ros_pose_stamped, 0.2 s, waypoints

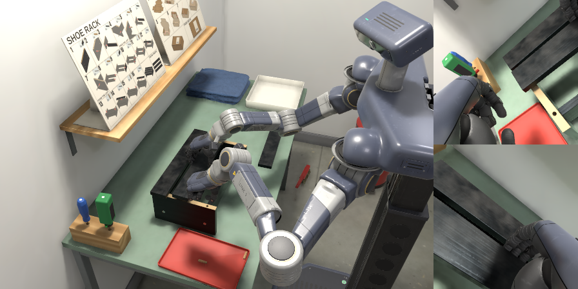R 577 -7 166, -1 -1 -100, 100 -3 -1, 53, tips 15 13 124, 20 81 125, 4 82 125, -13 82 122, -28 77 109. L 487 211 224, -3 1 -100, -99 10 3, 7, tips 17 -31 107, 18 -63 108, 6 -44 74, -10 -40 66, -21 -39 59. Base. Camera 185 983 1093, 25 -75 -62, -95 -32 0
right_pose: {position: {x: 0.5771, y: -0.0074, z: 0.1665}, orientation: {x: -0.716, y: -0.698, z: 0.010, w: 0.000}}
right_gripper: {position: 0.0531}
right_thumb: {thumb_x: 0.0153, thumb_y: 0.0134, thumb_z: 0.1244}
right_index: {index_x: 0.0198, index_y: 0.0814, index_z: 0.1252}
right_middle: {middle_x: 0.0035, middle_y: 0.0817, middle_z: 0.1253}
right_ring: {ring_x: -0.0128, ring_y: 0.0818, ring_z: 0.1222}
right_little: {little_x: -0.0275, little_y: 0.0766, little_z: 0.1094}
left_pose: {position: {x: 0.4872, y: 0.2111, z: 0.2236}, orientation: {x: 0.669, y: -0.743, z: -0.011, w: 0.008}}
left_gripper: {position: 0.0071}
left_thumb: {thumb_x: 0.0170, thumb_y: -0.0312, thumb_z: 0.1067}
left_index: {index_x: 0.0179, index_y: -0.0628, index_z: 0.1078}
left_middle: {middle_x: 0.0064, middle_y: -0.0438, middle_z: 0.0738}
left_ring: {ring_x: -0.0100, ring_y: -0.0400, ring_z: 0.0662}
left_little: {little_x: -0.0212, little_y: -0.0388, little_z: 0.0591}
base: {forward: 0.0000, left: 0.0000, turn_left: 0.000}

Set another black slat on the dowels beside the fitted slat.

right_pose: {position: {x: 0.5757, y: -0.0073, z: 0.1673}, orientation: {x: -0.715, y: -0.699, z: 0.015, w: 0.002}}
right_gripper: {position: 0.0382}
right_thumb: {thumb_x: 0.0189, thumb_y: 0.0665, thumb_z: 0.1026}
right_index: {index_x: 0.0198, index_y: 0.0493, index_z: 0.1173}
right_middle: {middle_x: 0.0045, middle_y: 0.0628, middle_z: 0.1204}
right_ring: {ring_x: -0.0117, ring_y: 0.0740, ring_z: 0.1206}
right_little: {little_x: -0.0274, little_y: 0.0765, little_z: 0.1094}
left_pose: {position: {x: 0.4873, y: 0.2110, z: 0.2235}, orientation: {x: 0.669, y: -0.743, z: -0.012, w: 0.008}}
left_gripper: {position: 0.0072}
left_index: {index_x: 0.0179, index_y: -0.0625, index_z: 0.1077}
left_middle: {middle_x: 0.0064, middle_y: -0.0438, middle_z: 0.0739}
left_ring: {ring_x: -0.0100, ring_y: -0.0400, ring_z: 0.0664}
left_little: {little_x: -0.0209, little_y: -0.0388, little_z: 0.0591}
